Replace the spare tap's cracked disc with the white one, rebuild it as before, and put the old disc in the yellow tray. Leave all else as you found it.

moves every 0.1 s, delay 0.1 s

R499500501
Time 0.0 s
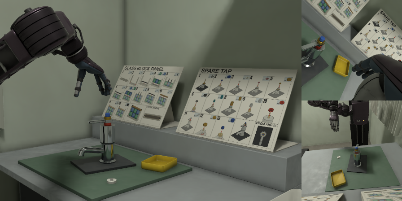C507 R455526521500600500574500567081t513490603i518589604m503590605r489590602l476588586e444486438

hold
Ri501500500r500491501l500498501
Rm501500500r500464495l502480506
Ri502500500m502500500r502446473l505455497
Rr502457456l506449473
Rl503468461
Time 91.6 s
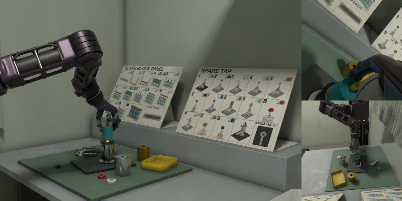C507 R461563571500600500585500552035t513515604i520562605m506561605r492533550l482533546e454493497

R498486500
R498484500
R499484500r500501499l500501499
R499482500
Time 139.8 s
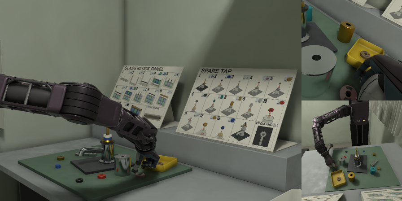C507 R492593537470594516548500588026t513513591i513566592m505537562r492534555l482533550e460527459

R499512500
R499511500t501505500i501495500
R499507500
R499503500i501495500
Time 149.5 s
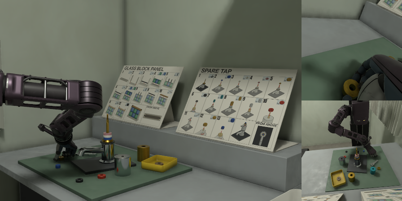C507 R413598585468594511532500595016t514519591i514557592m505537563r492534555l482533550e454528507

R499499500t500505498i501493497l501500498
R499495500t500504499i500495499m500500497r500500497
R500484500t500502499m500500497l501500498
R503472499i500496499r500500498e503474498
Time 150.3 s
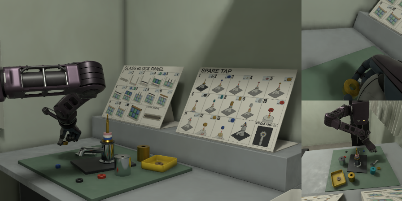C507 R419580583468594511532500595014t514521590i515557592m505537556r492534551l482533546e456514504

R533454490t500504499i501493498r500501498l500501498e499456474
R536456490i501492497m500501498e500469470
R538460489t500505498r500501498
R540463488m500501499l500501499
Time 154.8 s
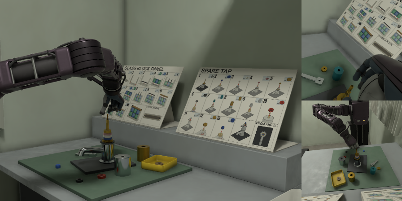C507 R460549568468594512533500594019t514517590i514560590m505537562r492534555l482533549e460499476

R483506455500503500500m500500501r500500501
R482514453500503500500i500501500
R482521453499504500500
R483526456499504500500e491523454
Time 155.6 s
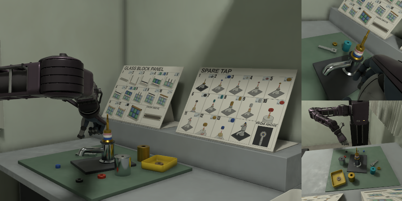C507 R448566533470594515543499590021t514516590i514562591m505537563r492534556l482533550e453510441

R491546477500504500500
R493548483500503501500
R495543489499502500500
R497533495
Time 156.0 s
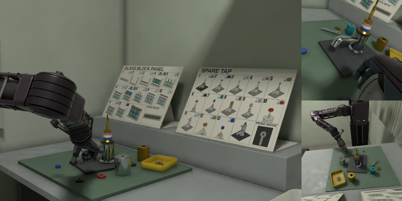C507 R445585523470594517548500588021t514516590i514562591m505537563r492534556l482533550e450519433

R498520499
R499508500500500500500
hold
hold
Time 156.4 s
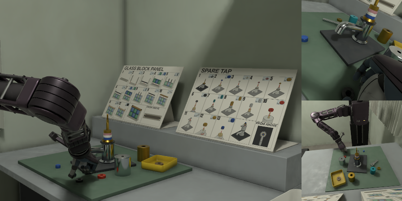C507 R444593522470594516548500588021t514516590i514562591m505537563r492534556l482533550e451522435

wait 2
R500500501
R500500502
R500500502
hold
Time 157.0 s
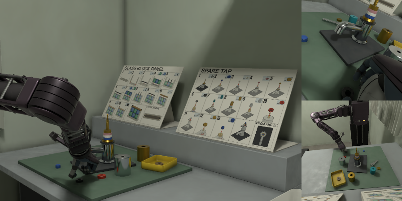C507 R444593523470594516548500588021t514516590i514562591m505537563r492534556l482533550e451522435

hold
R499505500
R499510500
R499512500
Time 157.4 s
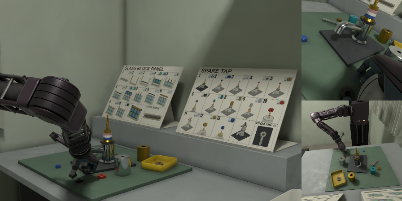C507 R444593523470594516548500588021t514516590i514562591m505537563r492534556l482533550e451522435

R499512500t501505500i501495500
R499508501
R499503501i500495500
Rt500502500i500495500
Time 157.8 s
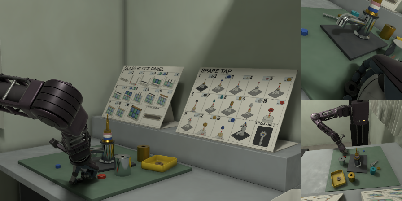C507 R444598523470594516548500588016t514520590i515558591m505537563r492534556l482533550e452524437

Rt500502500i500495500
Rt499500500i500499500
Ri500499499m500500499r500500499l500500499
Rt500503499i501496498m500500497r500500497l500500498
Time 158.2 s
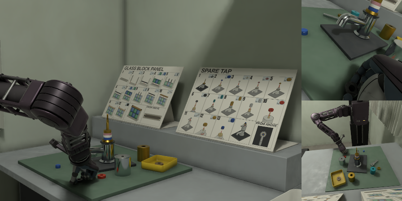C507 R444598523470594516548500588013t514521591i514555592m505537563r492534556l482533550e452524437

R499499501t501506498i501494497l501500498
R499495501t501505498m500500497l501500498
R500484502t501507498i501493498m500500497r500500498l501501498
R501473505r500500498
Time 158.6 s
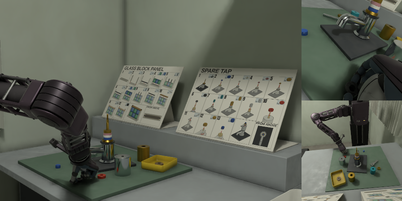C507 R444597523470594516548500588011t514522590i515554591m505537560r492534553l482533548e452524437

R503460512m500500497r500500498l500500498
R505452520r500500498l500500498
R508450527
R510453532m500500498r500500498l500500498
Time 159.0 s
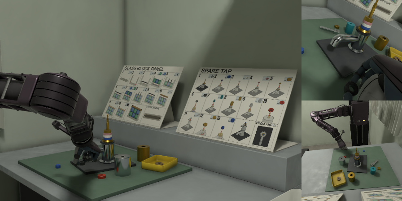C507 R446582527470594517548500588011t515523591i514554592m505537556r492534551l482533546e451519436

R512455536
R512457539
R513461541i501492496m500501498r500501499l500501499e511476536
R514463543e509475539
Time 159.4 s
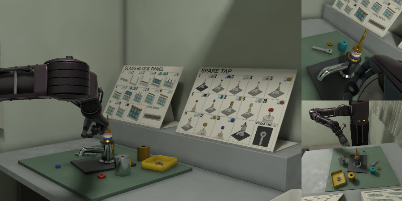C507 R451563541470594516548500588011t515523591i514554592m505537554r492533549l482533544e456510447

R515466545
R515470546
R514479544r500501499l500501499
R512489538
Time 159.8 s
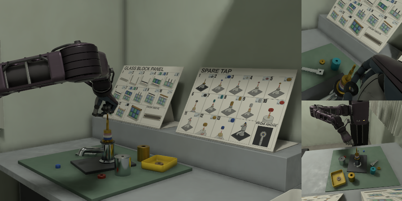C507 R457549560470594516548501588011t515523591i514554592m505538553r492534548l482534543e459501465

R508501525
R503509512
R500509503
hold
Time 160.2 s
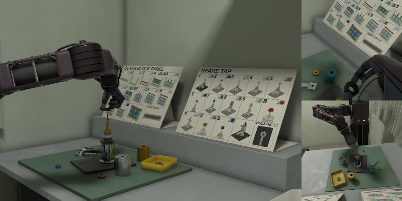C507 R461548571470594516548501588011t515523591i514554592m505538553r492535547l482535542e460501477

R499500500
hold
hold
R498501500
R498504501
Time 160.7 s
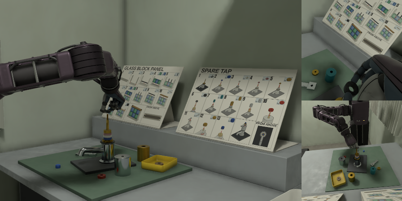C507 R461549571470594516548500588011t515523591i514554592m505538553r492535547l482535542e460502477

R499508501
R499512500e501503501
R499514500e501504500
R498514500e501505501
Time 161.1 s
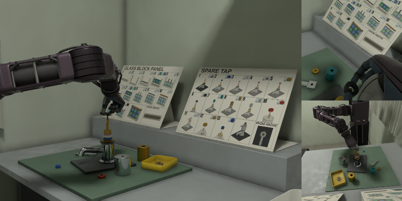C507 R461552572470594516548500588011t515523591i514554592m505538553r492535547l482535542e460503477

R498515500e501506501
R499515500e501506501
R499515500
R499515500
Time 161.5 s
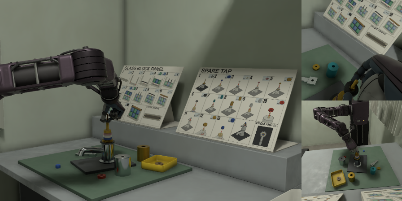C507 R461559572470594516548500588011t515523591i514554592m505538553r492535547l482535542e461505478

R499513500
R499510500t500504498i501494497r500501500
R498506500t500502499i500498499
R498503500t500499500i500501500r500499500
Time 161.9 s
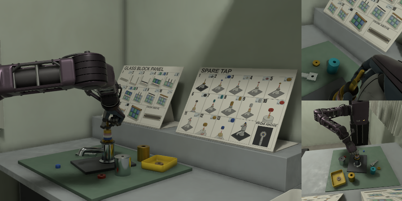C507 R461564572470594516548500588011t515523591i514554592m505538553r492535547l482535542e461508478

Rt500496500i500503500r500499500
Rt499494501i499505500
Rt499494501i499506500m500499504r500500503l501498502
Rt499498500i499504500m500500505r500499503l500498504
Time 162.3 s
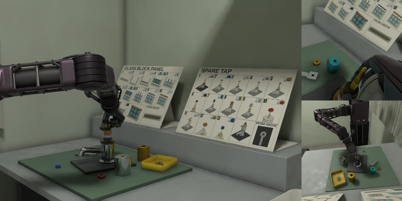C507 R461565572470594516548500588017t515519591i514558592m505538553r492535547l482535542e461508479

Rt500501499m500500505r500499506
R499499500m500500505l500499505
R499493500m500499504
R499483500m500499503r500500502l501500503
